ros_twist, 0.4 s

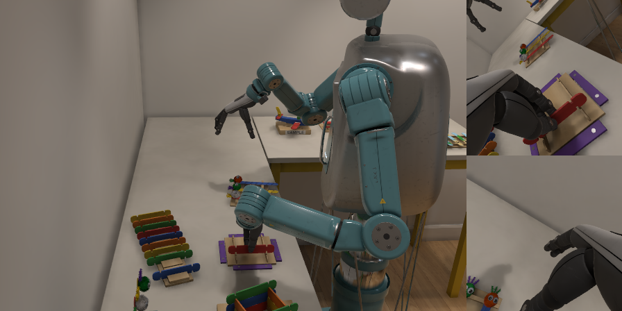R 457 -122 952, 0 0 -100, 100 0 0, 96, tips 15 -12 123, 21 106 124, 4 106 125. L 293 281 808, 3 -7 -100, -36 93 -7, 0, tips 15 -40 124, 24 -53 126, 6 -54 125. Base. Camera 56 1287 1508, 25 -88 -40, -96 -28 2

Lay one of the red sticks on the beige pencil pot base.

right_twist: {linear: {x: 0.000, y: 0.000, z: 0.000}, angular: {x: 0.00, y: 0.00, z: 0.00}}
right_gripper: {position: 0.096}
right_thumb: {thumb_x: 0.000, thumb_y: 0.000, thumb_z: 0.000}
right_index: {index_x: 0.000, index_y: 0.000, index_z: 0.000}
right_middle: {middle_x: 0.000, middle_y: 0.000, middle_z: 0.000}
left_twist: {linear: {x: -0.002, y: -0.004, z: -0.028}, angular: {x: -0.02, y: -0.05, z: 0.06}}
left_gripper: {position: 0.000}
left_thumb: {thumb_x: 0.000, thumb_y: 0.000, thumb_z: 0.000}
left_index: {index_x: 0.000, index_y: 0.000, index_z: 0.000}
left_middle: {middle_x: 0.000, middle_y: 0.000, middle_z: 0.000}
cmd_vel: {linear: {x: 0.000, y: 0.000}, angular: {z: 0.000}}
